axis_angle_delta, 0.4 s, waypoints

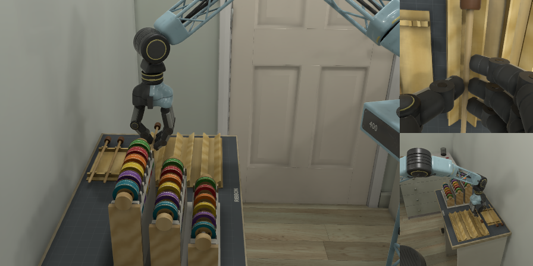R 697 -336 84, 1 -1 -100, -97 26 -2, 2, tips 0 -14 175, 30 11 178, 0 11 178, -30 11 178. Base. Camera 854 929 727, -20 -87 -44, -97 23 0

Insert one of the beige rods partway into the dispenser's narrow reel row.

position: -13.9 8.7 0.7; rotation: 0.68 0.73 0.02 0.5; gripper: 0.0; thumb: 0.0 1.9 -0.9; index: 0.0 -1.2 -0.5; middle: 0.0 -1.1 -0.5; ring: 0.0 -1.2 -0.5
base: 0.0 0.0 0.0
